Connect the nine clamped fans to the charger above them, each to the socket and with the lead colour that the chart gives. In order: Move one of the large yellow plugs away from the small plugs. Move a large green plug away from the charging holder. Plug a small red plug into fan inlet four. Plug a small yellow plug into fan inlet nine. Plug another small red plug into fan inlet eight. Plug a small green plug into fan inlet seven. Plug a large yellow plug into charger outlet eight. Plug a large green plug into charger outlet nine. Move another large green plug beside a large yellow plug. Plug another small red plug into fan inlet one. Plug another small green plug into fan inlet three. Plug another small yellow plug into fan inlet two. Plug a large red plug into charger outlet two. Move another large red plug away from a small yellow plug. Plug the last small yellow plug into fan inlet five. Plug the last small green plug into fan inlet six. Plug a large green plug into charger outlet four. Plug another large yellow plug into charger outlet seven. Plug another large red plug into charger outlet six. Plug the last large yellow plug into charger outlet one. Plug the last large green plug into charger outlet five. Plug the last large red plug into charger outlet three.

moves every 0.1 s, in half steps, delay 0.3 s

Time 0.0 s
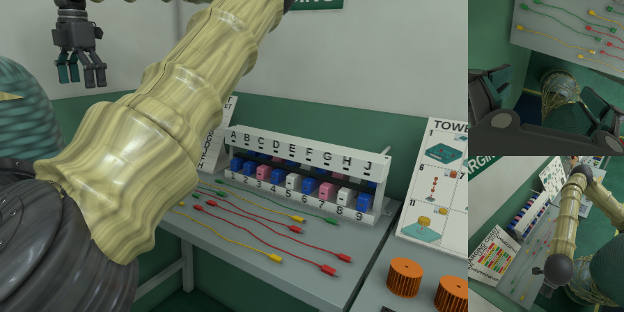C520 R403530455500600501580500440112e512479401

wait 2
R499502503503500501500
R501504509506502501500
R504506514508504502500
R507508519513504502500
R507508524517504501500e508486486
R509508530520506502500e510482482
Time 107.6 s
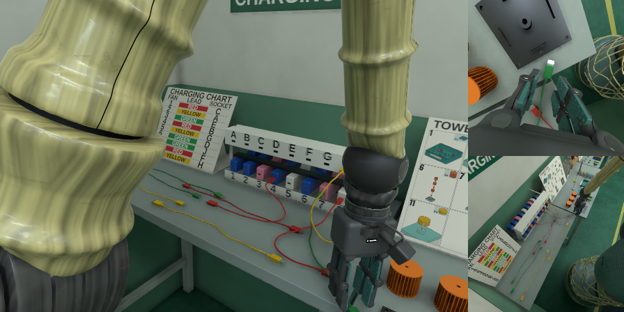C520 R551600358500600499401500485032e514433326

R498508501
R500504500
R500502500500500500481
hold
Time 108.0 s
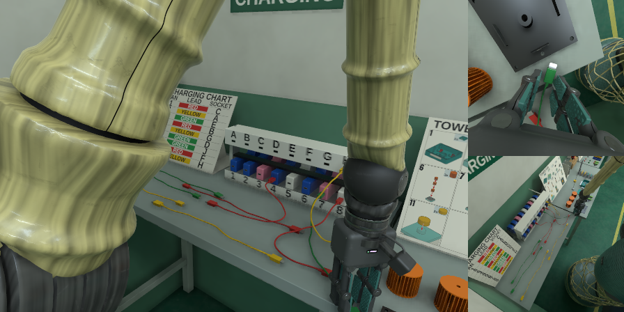C520 R551604358500600499402500483028e518435329

hold
hold
hold
hold
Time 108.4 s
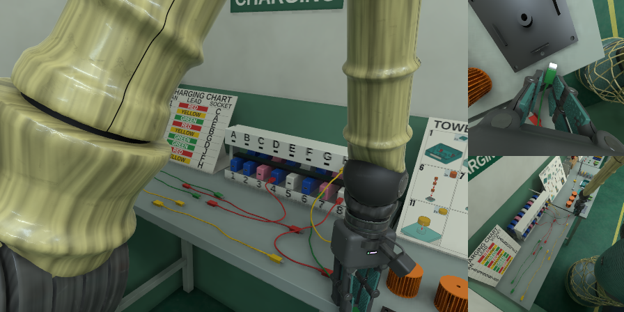C520 R551605358500600499402500483015e518435329

R497492503
R496480510502498499500
R487462522502488499500
R474452532500476500500
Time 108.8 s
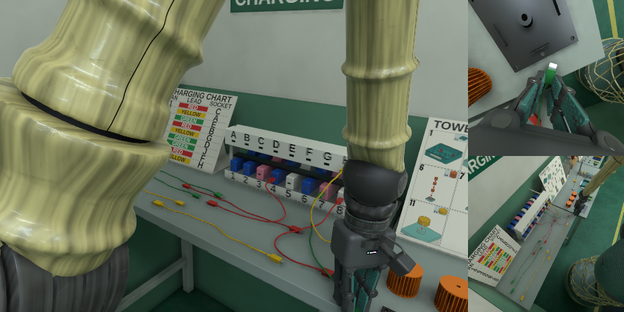C520 R551605358500600499402500482015e518435330

R456456537498460501500e464478469
R445466535500446500500e476484467
R441478536501438502500e487490473
R445484541501434502500e499496481
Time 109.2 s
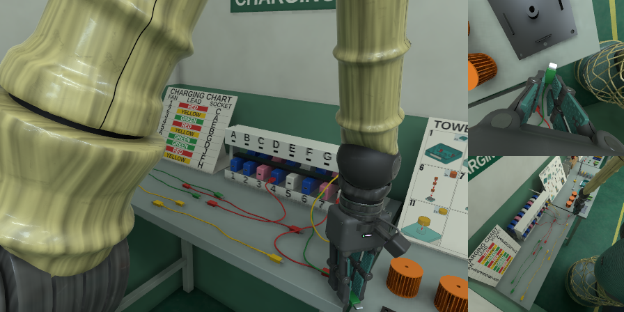C520 R548598362501600500404500474015e512432326

R468486545501434502500e517506478
R495482547501436502500e537512468
R524474549501436502500e553520455
R542468552500434500500e565528448
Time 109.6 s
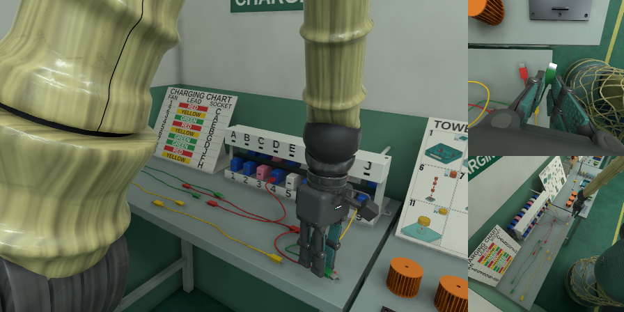C520 R537592370501600499424500435015e507429322

R549464554500432500500
R549466552500432500500
R549466552500434500500
R549464554502434499500e567544469
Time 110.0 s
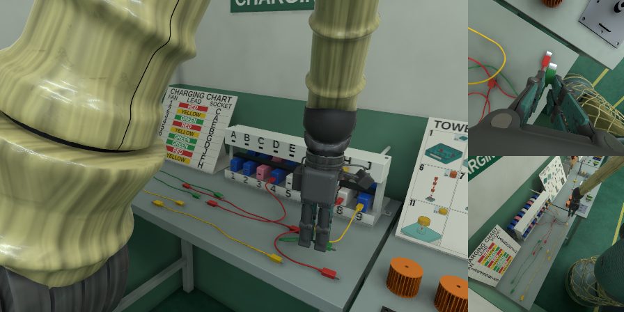C520 R540587380500600499464499407015e517433313

R549464554502432499500e568548471
R551464553500432500500e565550480
R549464554499432498500e560550489
R547466554499434498500
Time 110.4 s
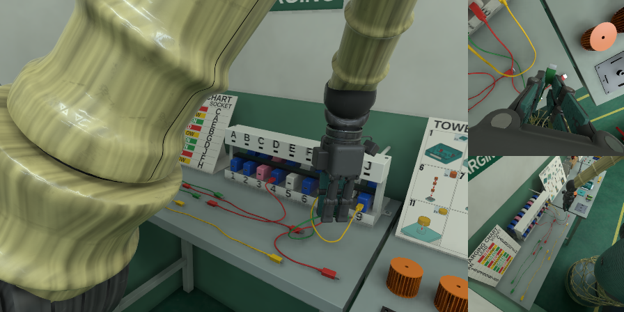C520 R551579392500600499514499401015e532441305

R547474552502440499500
R544484551502450499500
R538500547500466500500e533532528
R529510540500482500500e524526533
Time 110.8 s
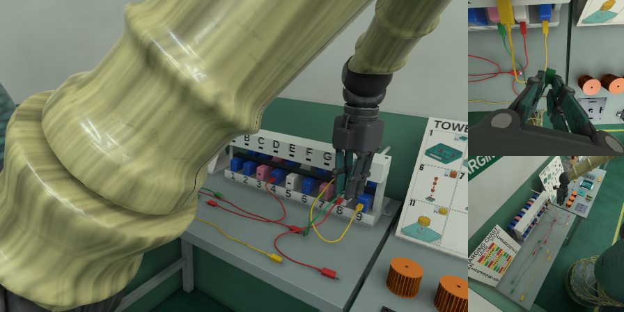C520 R562571403501600499561498420015e545452302

R520512529e512516525
R510508515e506506515
R503502507e502502506
hold
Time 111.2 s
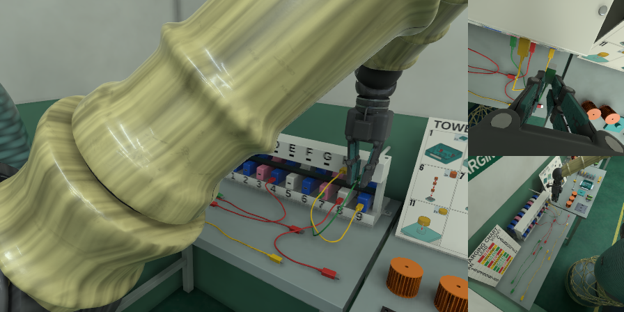C520 R571571414500600499580499440015e553460309

hold
hold
hold
hold
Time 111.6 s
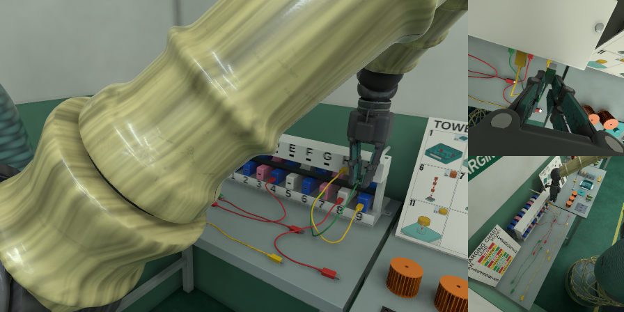C520 R572572415501600499580499440015e553460310

hold
R501500502
R502498506501498497500
R504498509
R506498509
R506500510
R506500510
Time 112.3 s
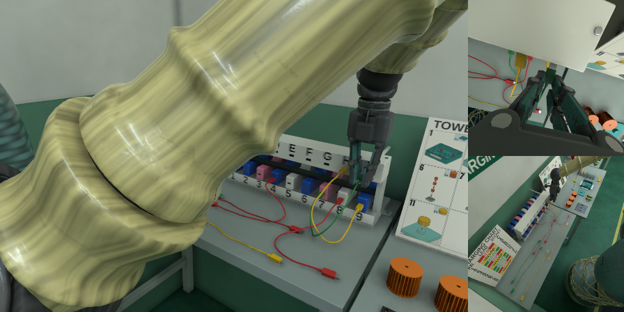C520 R573571417502600500580499441015e553460311

R506500510
R510500513
R511500513
R512502515
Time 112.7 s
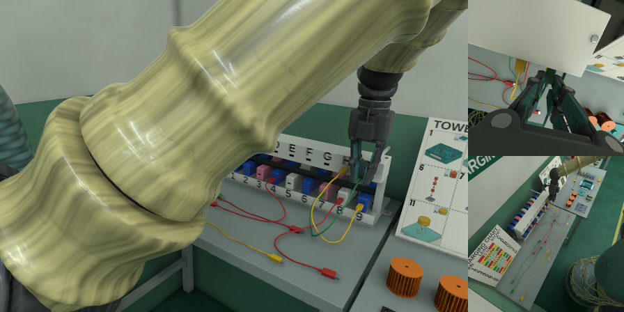C520 R574571418501600499580499441015e553461312

R510500513
R500500500
hold
hold
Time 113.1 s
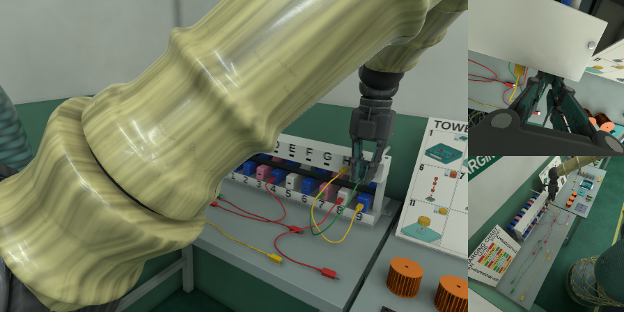C520 R575571419501600499580499441015e553461314

R501500502498500501500
hold
R501500502500500500500
hold
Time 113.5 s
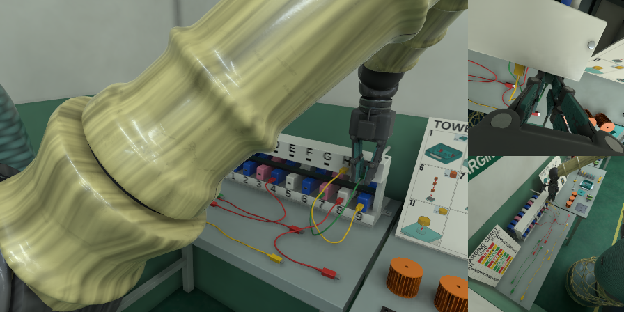C520 R575571419501600500580499441015e553460313

R499500498
R497500499
hold
hold
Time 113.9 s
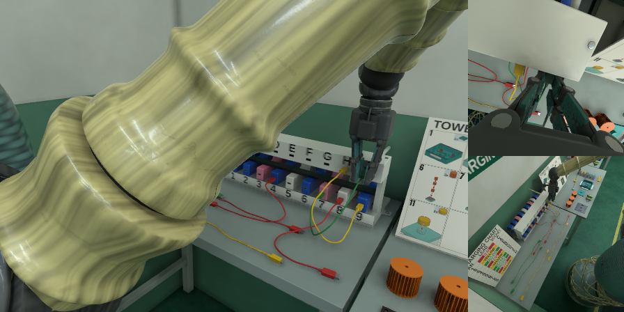C520 R575571419501600499580499441015e553461313

hold
R497500499500500500513
hold
hold
hold
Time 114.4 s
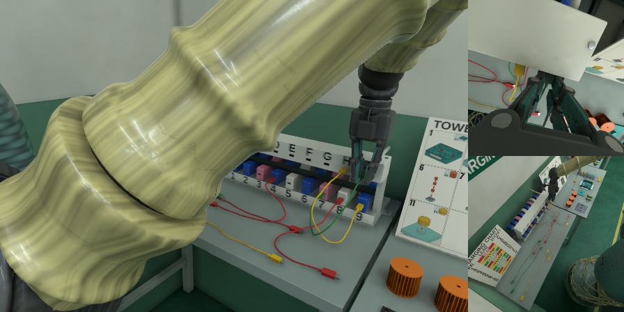C520 R575571419501600500580499440015e553460313

R497496499
R495488493
R484480491500504500500
R467472494500514500500
R447472506499526498500e465466510
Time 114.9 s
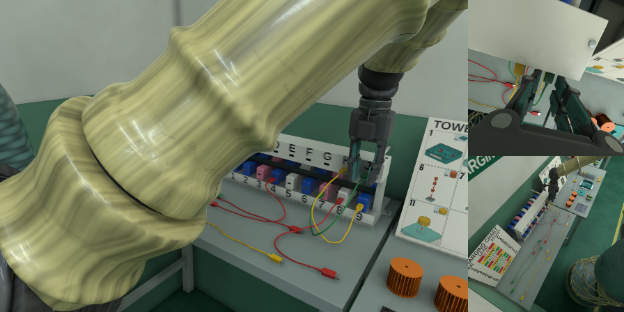C520 R574571418501600500580499440028e552460312

R422484527500542500500e451456539
R408498545500554500500e437450568
R398512553498560501500e427452587
R397524554500560500500e425460592
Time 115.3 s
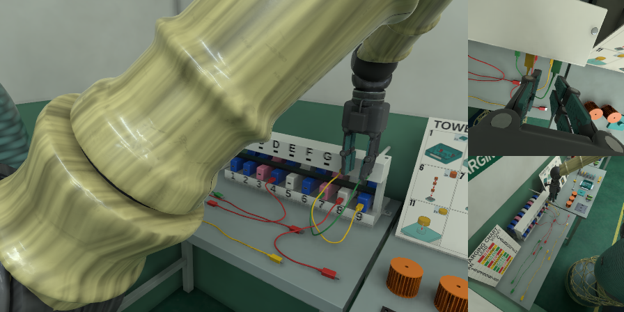C520 R568566418502600500574498432028e548455312

R394536557501560502500
R394540557501560502500
R394544557501560502500e411482602
R394542557503560501500e412490598
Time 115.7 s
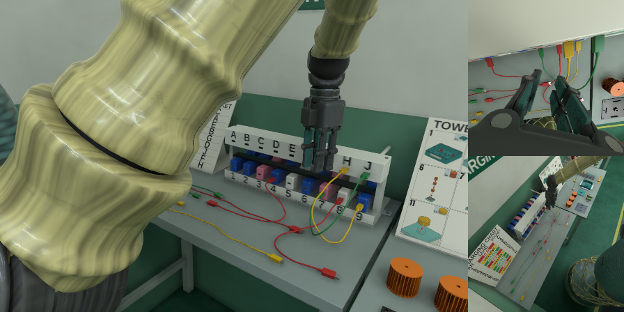C520 R547569428502600499539498408028e533445329

R394542557503560501500e407494595
R394542557503560501503e402500595
R394542557503560501500e398508590
R394542557503558501500e397514586
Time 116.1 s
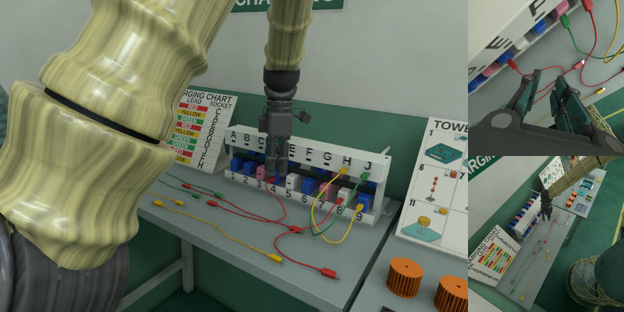C520 R521579442501600498489499401028e508440358

R397544556501556502500e398522579
R410544551501552502500e410526570
R432548540502540499500e433528559
R458542525502524499500e463524543
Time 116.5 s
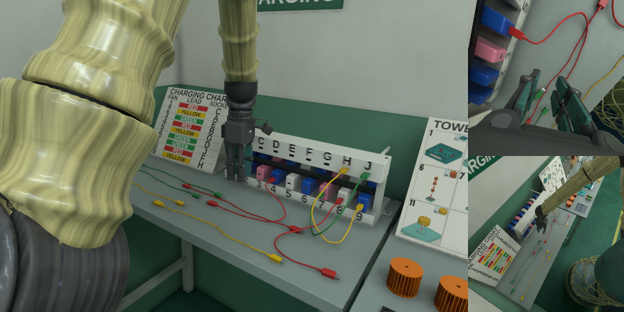C520 R501587453501600499452499412031e490442373

R480534510e487520527
R495520504503502501500e501510513
Re504504505
R500502500
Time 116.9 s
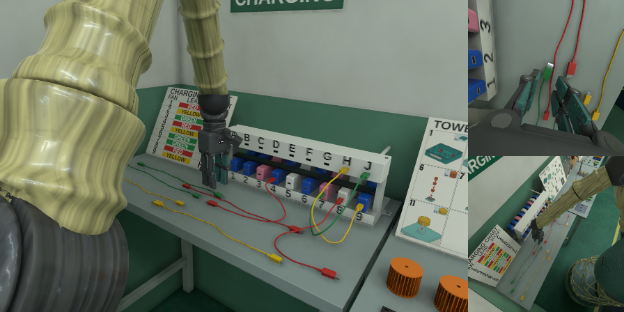C520 R486598462502600498428500431031e475447386

hold
hold
hold
R501506502500504500496
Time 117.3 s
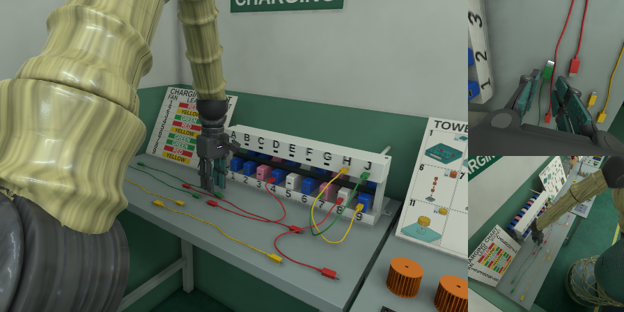C520 R486600462501600499427500431031e475449388

R502514506501508502500
R502520506
R503520501
R501514497
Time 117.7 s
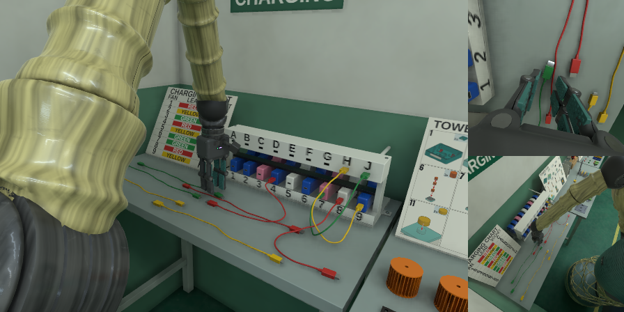C520 R486602463500600499425500433027e475450389

R499510498
hold
hold
R500502500500500500481
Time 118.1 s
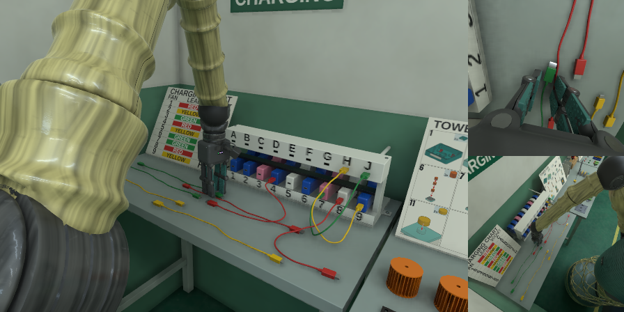C520 R486604463500600500425500434027e476451391

R500498500
hold
hold
hold
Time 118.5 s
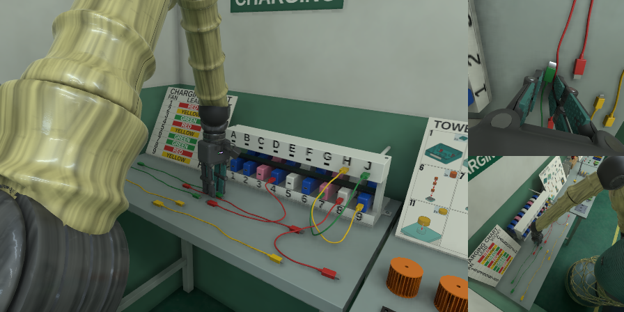C520 R486604463500600500425500434015e476451391

R500490500500500500492
R497478499
R489464489
R477460479
R454468460
